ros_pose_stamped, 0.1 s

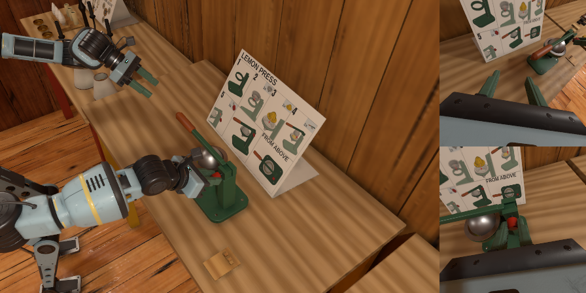R 700 -455 172, 75 25 -61, 31 -95 -1, 20. L 604 -87 227, 66 -38 -65, -49 -87 1, 54. Base. Camera 537 -1047 927, 20 66 -72, 95 -30 0
right_pose: {position: {x: 0.6997, y: -0.4547, z: 0.1724}, orientation: {x: -0.886, y: -0.138, z: -0.437, w: 0.073}}
right_gripper: {position: 0.0204}
left_pose: {position: {x: 0.6035, y: -0.0868, z: 0.2273}, orientation: {x: 0.879, y: -0.226, z: 0.405, w: 0.110}}
left_gripper: {position: 0.0540}
base: {forward: 0.0000, left: 0.0000, turn_left: 0.000}

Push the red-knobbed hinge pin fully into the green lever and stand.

right_pose: {position: {x: 0.7073, y: -0.4520, z: 0.1735}, orientation: {x: -0.885, y: -0.137, z: -0.438, w: 0.072}}
right_gripper: {position: 0.0002}
left_pose: {position: {x: 0.6034, y: -0.0869, z: 0.2274}, orientation: {x: 0.879, y: -0.226, z: 0.406, w: 0.110}}
base: {forward: -0.0001, left: 0.0000, turn_left: 0.000}
